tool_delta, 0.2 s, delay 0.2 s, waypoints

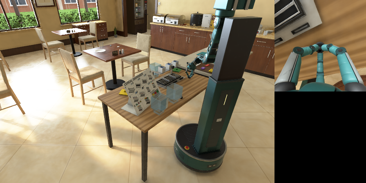R 600 811 1720, -7 100 5, 98 8 -19, 13, tips 0 -14 152, 11 7 152, -14 8 152. Base. Camera 1613, -1 51 86, 100 2 0

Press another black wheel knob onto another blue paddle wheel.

R478545496513540459488t500514494i485491490m518489489 B500500500
